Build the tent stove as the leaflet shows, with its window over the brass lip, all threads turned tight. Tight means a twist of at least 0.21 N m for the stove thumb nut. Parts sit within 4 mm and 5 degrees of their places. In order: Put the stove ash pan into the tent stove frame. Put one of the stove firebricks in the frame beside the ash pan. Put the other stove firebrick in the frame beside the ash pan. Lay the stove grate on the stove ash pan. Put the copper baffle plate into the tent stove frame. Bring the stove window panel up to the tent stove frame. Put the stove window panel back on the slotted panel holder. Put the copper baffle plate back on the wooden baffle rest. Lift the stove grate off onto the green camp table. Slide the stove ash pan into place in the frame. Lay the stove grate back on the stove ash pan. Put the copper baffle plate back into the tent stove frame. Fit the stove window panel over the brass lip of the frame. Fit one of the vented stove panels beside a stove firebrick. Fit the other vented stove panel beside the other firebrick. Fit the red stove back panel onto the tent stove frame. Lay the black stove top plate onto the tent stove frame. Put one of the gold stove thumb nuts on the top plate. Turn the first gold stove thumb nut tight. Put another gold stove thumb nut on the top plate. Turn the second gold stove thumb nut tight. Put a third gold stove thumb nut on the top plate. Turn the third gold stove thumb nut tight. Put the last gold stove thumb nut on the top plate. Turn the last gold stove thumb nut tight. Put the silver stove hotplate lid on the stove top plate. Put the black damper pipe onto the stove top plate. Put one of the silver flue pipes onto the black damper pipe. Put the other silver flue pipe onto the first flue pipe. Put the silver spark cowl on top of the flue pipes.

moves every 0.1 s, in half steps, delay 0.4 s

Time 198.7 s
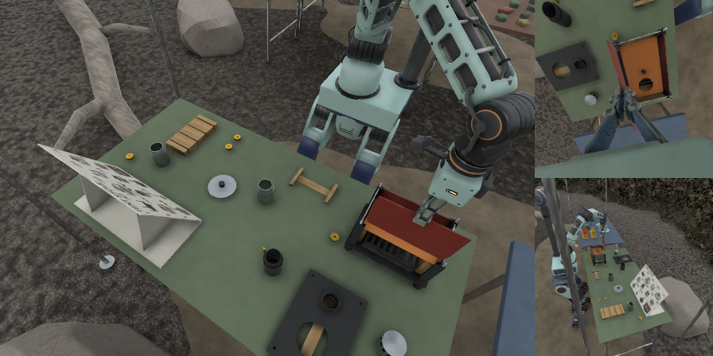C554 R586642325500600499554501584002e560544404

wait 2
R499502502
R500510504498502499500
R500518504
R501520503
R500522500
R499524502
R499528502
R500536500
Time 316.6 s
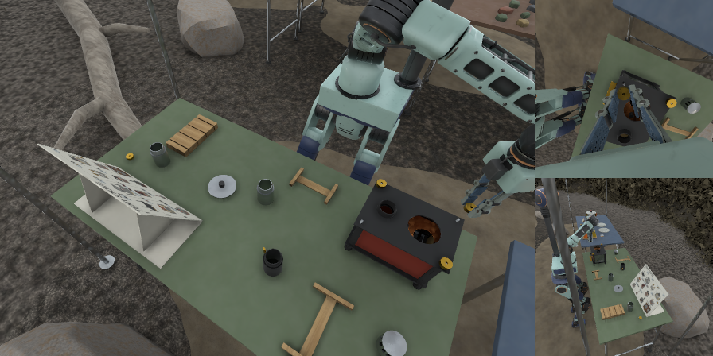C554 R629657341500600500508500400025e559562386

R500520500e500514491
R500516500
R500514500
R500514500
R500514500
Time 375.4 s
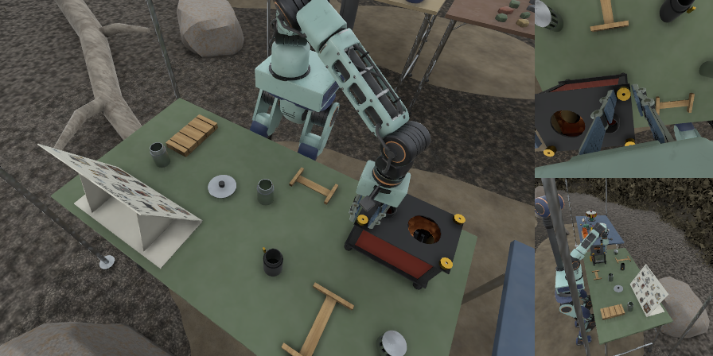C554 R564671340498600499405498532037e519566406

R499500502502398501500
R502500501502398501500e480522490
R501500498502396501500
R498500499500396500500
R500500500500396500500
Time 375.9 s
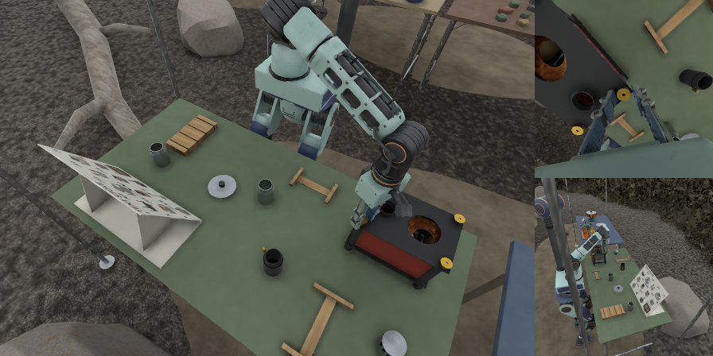C554 R564671340498600499420498440037e512570403

R500500500502396501500e482526491
R500500500502396501500
R500500500503396499500
R500500500502396501500
R501500498500396500500e488522494
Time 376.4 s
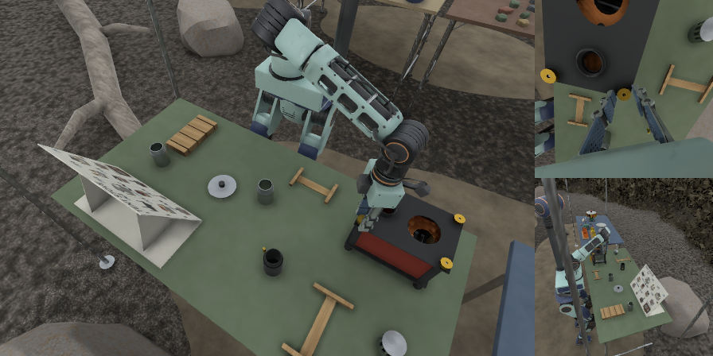C554 R564671340498600498505498400037e508575401

R502500501502394501500
R500500500502396501500
R500500500500398500500e488520494
R500500500501414498500
R498500499502434501500
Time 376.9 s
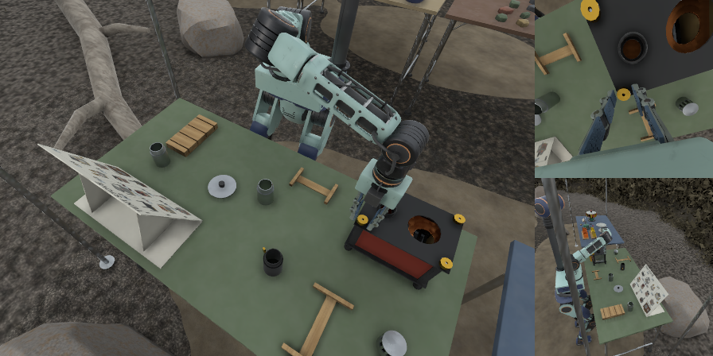C554 R564671339498600499585501447037e504581399

R500500500500462500500
hold
hold
hold
R500500500500500500477
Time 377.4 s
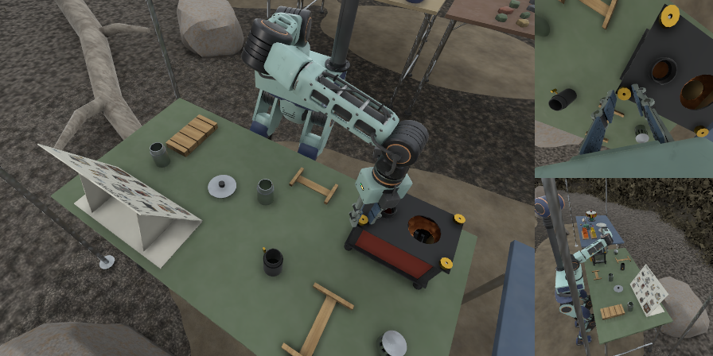C554 R564671339498600499598503522037e501586398

R500500500
hold
hold
hold
hold
R500500500500504500500
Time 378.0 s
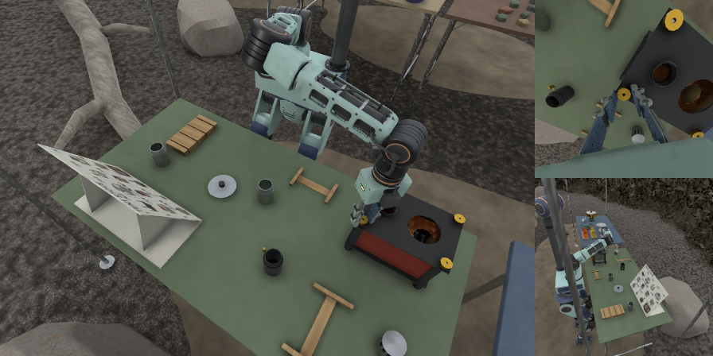C554 R564671340498600499597502524027e501586398

R500500500500524500500
R500500500500548500500
R500500500500574500500e506492501
R500500500500594500500
R500500500500602500500
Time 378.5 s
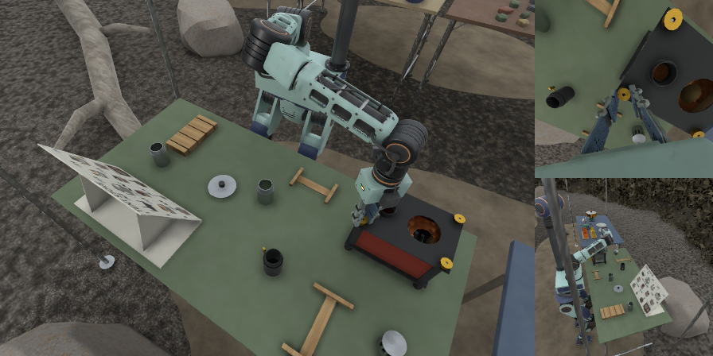C554 R564671340498600499598502521025e501586398

R500502500497604501500e511482506
R500502500497604501500
R500502500498604499500
R500502500498604499500e513480505
R500502500498604499500
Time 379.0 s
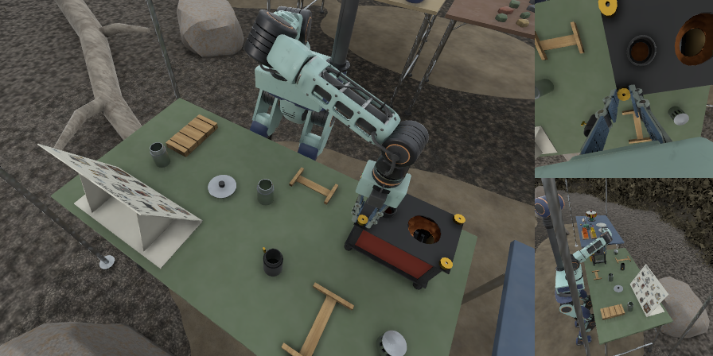C554 R564671340498600499584501446025e503582399

R500502500498604499500
R500502500497604501500e514482507
R500502500497604501500
R500502500497604501500
R500502500497604501500
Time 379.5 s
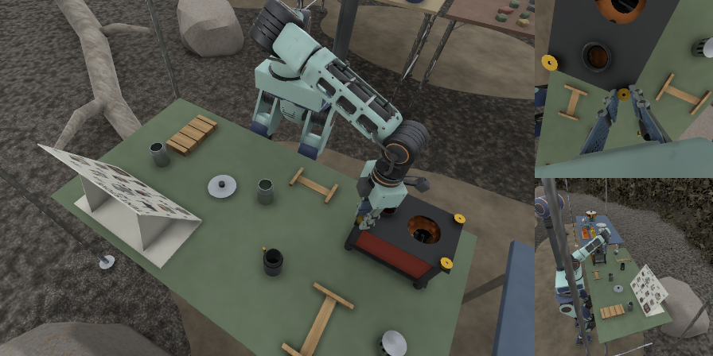C554 R564671340498600499503499400025e507577401

R500502500497604501500e519480507
R500502500497602501500
R500502500499604502500
R500502500499604502500
R499502502497604501500e520484508
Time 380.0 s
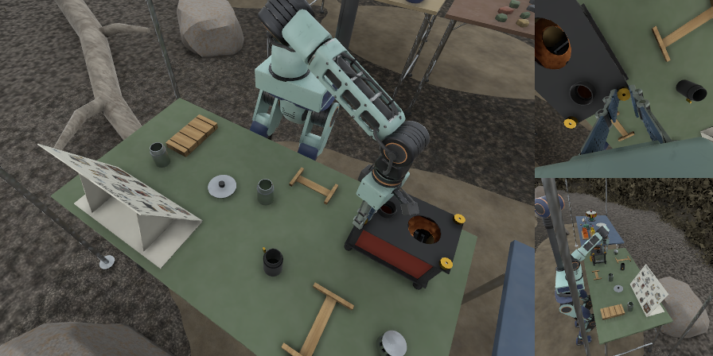C554 R564671339498600499419498441025e512572403

R499502502497604501500
R499504502499604502500
R500504500499604502500
R499504502499602502500
R499504502499604502500e523488508
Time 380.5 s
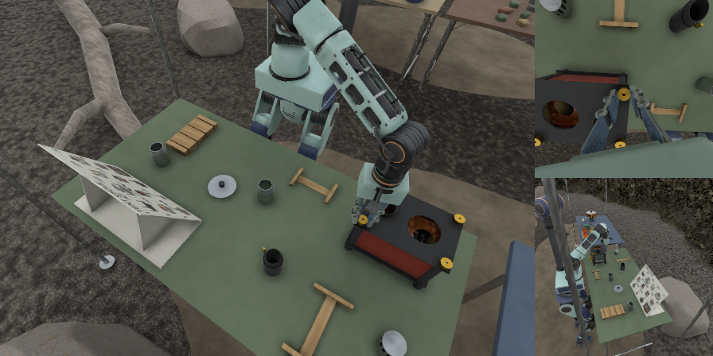C554 R564671339498600499406499534025e517567405

R499504502499604502500
R499504502497606501500
R499504502497600501500
R499504502499586502500
R499504502499568502500e514498503
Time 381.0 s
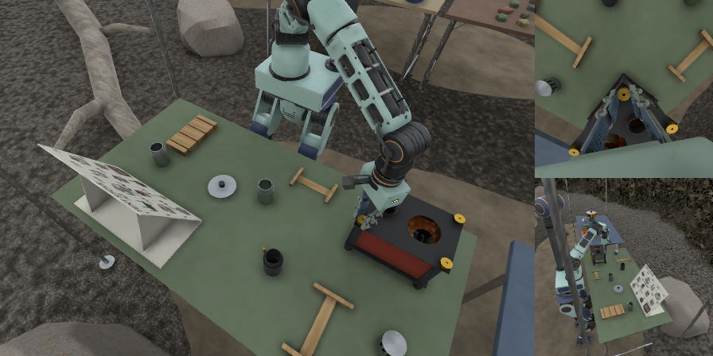C554 R564670339498600499475500597025e524563408

R499504502499538502500
hold
hold
R499504502500494500512
R499504502500488500500
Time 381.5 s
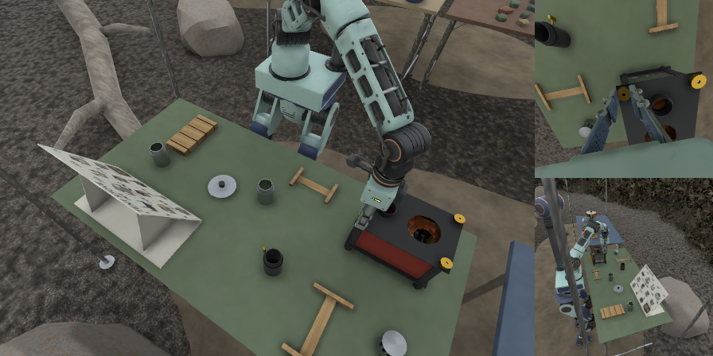C554 R564670339498600499550502587025e530561410

R500502500500474500500
R501500498500456500500
R500500500502430501500
R500500500502408501500
R500498500500398500500
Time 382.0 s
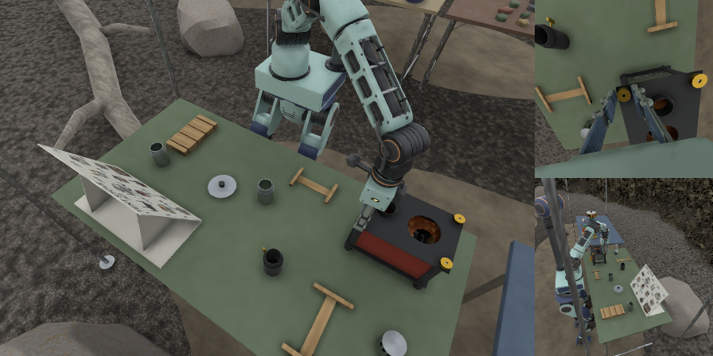C554 R564671340498600499547502588037e530561410

R500498500500396500500
R500500500502396501500e470516489
R500500500503396499500
R498500499503398499500
R500500500502396501500
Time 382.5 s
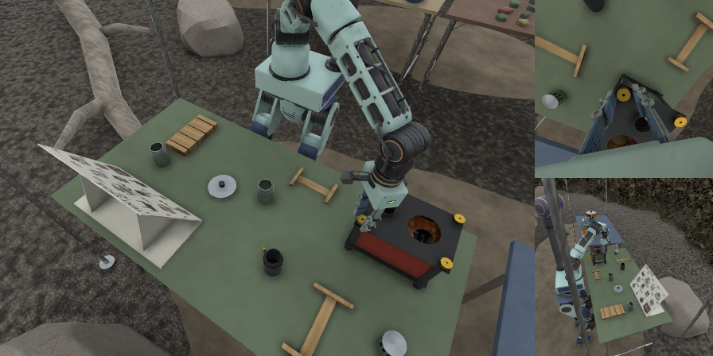C554 R564671340498600498473501596037e526562408

R503500499502396501500
R501500498503396499500e473518491
R500500500503396499500
R500500500500394500500
R500500500500396500500e475520492
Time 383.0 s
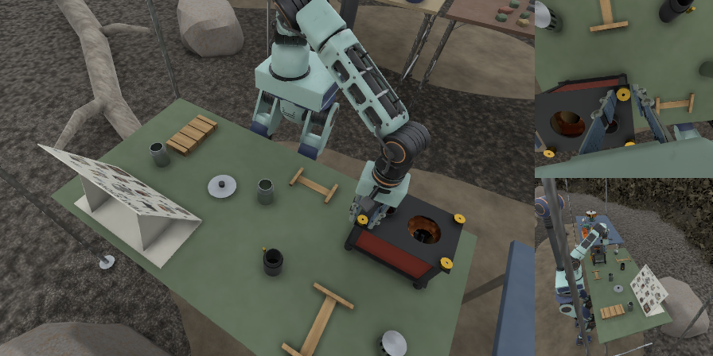C554 R564671340498600499405498532037e519566406

R500500500502398501500
R498500499502396501500
R502500501503396499500
R500500500503394499500e480524492
R500500500500398500500
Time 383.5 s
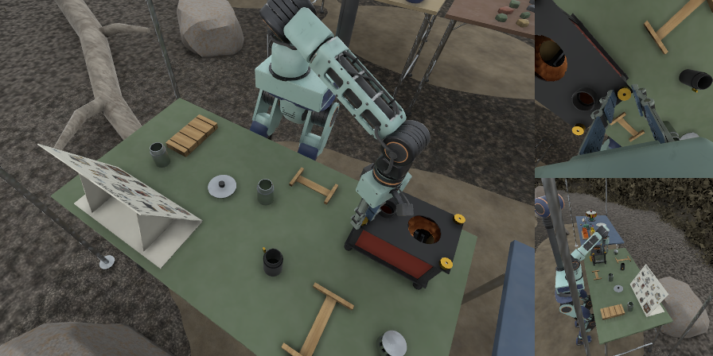C554 R564671340498600499420497440037e512571403

R500500500500398500500
R500500500502396501500e486522493
R500500500502394501500
R500500500502396501500
R500500500500396500500e486524493
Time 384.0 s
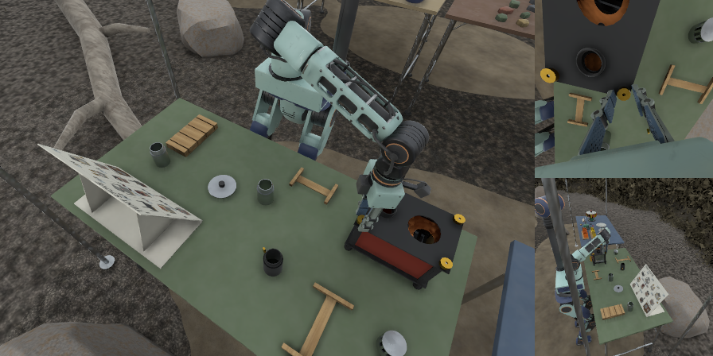C554 R564671340498600499504499400037e507576401

R500500500500396500500
R500500500502396501500
R500500500502400501500
R501500498503412499500e491520495
R498500499502434501500
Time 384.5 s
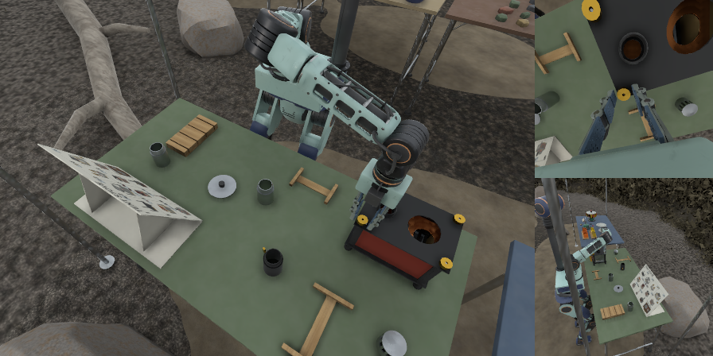C554 R564671340498600499585501448037e504582399

R500500500500462500500
hold
R500500500500498500500
hold
hold
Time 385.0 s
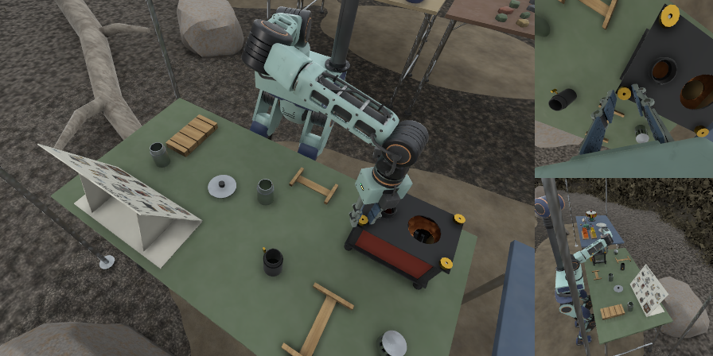C554 R564671339497600499598503522037e502586398

R500500500500500500477
hold
hold
hold
hold
hold
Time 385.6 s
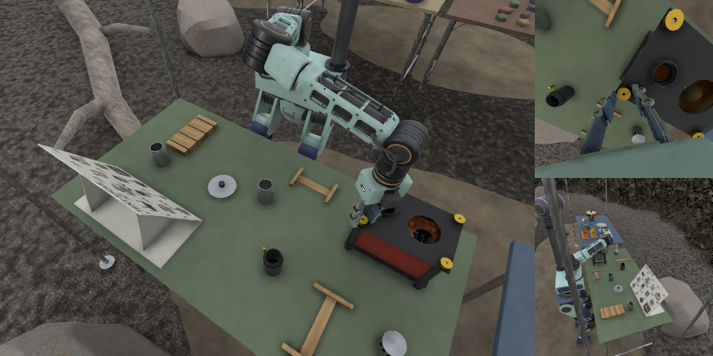C554 R564671339498600499597503525037e501586398

R500500500500504500500
R500500500500524500500
R500500500500548500500e501494503
R500500500498574499500
R500500500498592499500
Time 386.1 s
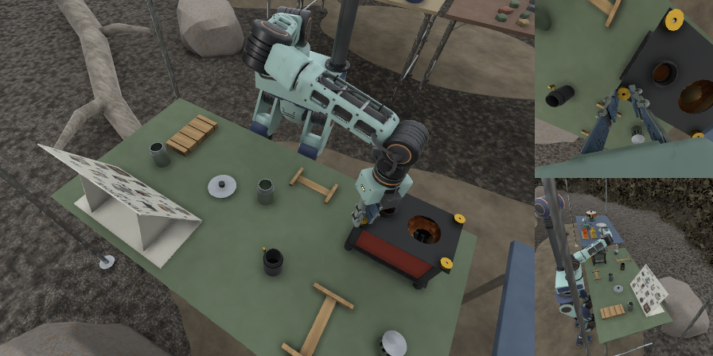C554 R564671339498600499597503525025e501586398

R500500500498602499500e507484504
R500500500498604499500
R502500501498604499500
R502500501497602501500e511482506
R502500501497604501500
